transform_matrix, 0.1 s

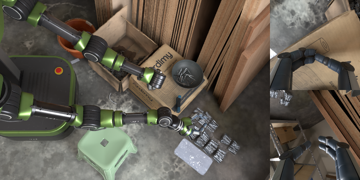R 932 -218 430, 90 30 -32, -20 93 32, 19, tips 0 -19 145, 12 17 146, -12 18 146. L 690 57 255, 0 0 -100, -14 99 0, 0, tips 0 8 129, 12 -7 130, -12 -8 130. Camera 505 -527 1678, 6 36 -93, 100 -2 6
right matrix: -0.390 -0.201 0.898 0.932 0.219 0.927 0.303 -0.218 -0.894 0.315 -0.318 0.430; gripper: 0.019; thumb: 0.000 -0.019 0.145; index: 0.012 0.017 0.146; middle: -0.012 0.018 0.146
left matrix: -0.990 -0.141 -0.002 0.690 -0.141 0.990 0.004 0.057 0.001 0.004 -1.000 0.255; gripper: 0.000; thumb: 0.000 0.008 0.129; index: 0.012 -0.007 0.130; middle: -0.012 -0.008 0.130

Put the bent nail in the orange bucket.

right matrix: -0.391 -0.201 0.898 0.932 0.219 0.927 0.303 -0.218 -0.894 0.316 -0.318 0.430
left matrix: -0.990 -0.141 -0.002 0.689 -0.141 0.990 0.003 0.057 0.002 0.004 -1.000 0.252; thumb: 0.000 0.007 0.128; index: 0.012 -0.006 0.130; middle: -0.012 -0.006 0.131
